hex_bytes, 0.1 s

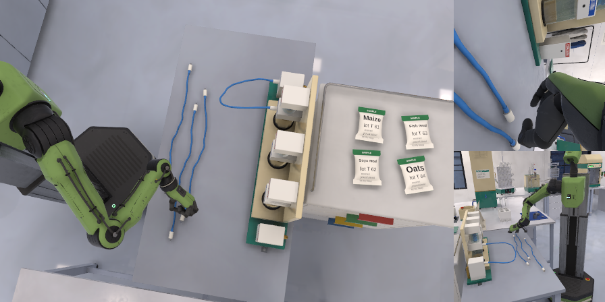R -181 1480 94, -19 71 -68, 96 0 -27, 14, tips 18 27 107, 17 67 107, 6 43 74, -10 40 66. Base. Camera 1533, -1 97 22, 100 1 0

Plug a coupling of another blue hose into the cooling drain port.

86D80788A8038767FEDA3800800800800800800800800800800800800800800800
